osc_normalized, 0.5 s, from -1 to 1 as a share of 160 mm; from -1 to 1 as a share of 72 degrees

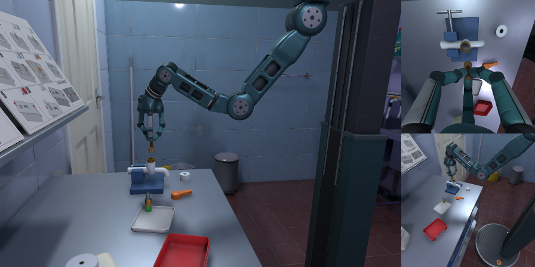R 589 -36 202, 1 0 -100, -90 44 -1, 5, tips 0 -10 151, 9 5 152, -10 6 152. Base. Camera 438 945 458, -3 -97 -24, -100 2 1

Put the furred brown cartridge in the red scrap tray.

[-0.234, 0.663, -0.085, 0.000, 0.000, 0.158, 0.81, 0.000, 0.000, 0.000, 0.000, 0.000, 0.000, 0.000, 0.000, 0.000, 0.000, 0.000, 0.000]
